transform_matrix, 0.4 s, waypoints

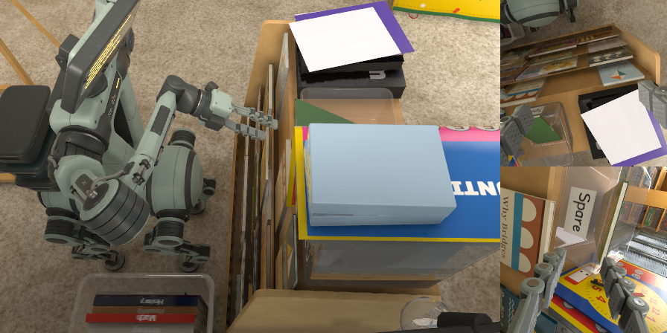R 513 -86 946, 83 1 -55, 55 0 83, 44. L 438 200 1195, 0 0 -100, 0 100 0, 116. Camera 527 -669 1739, -5 51 -86, 100 3 -4
right matrix: -0.009 0.551 0.834 0.513 1.000 0.002 0.009 -0.086 0.003 0.834 -0.551 0.946; gripper: 0.044
left matrix: -1.000 0.000 0.000 0.438 0.000 1.000 -0.001 0.200 0.000 -0.001 -1.000 1.195; gripper: 0.116

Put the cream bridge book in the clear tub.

right matrix: -0.004 0.652 0.759 0.512 1.000 -0.002 0.007 -0.115 0.006 0.759 -0.651 0.868; gripper: 0.046
left matrix: -1.000 0.000 0.000 0.438 0.000 1.000 0.000 0.200 0.000 0.000 -1.000 1.195
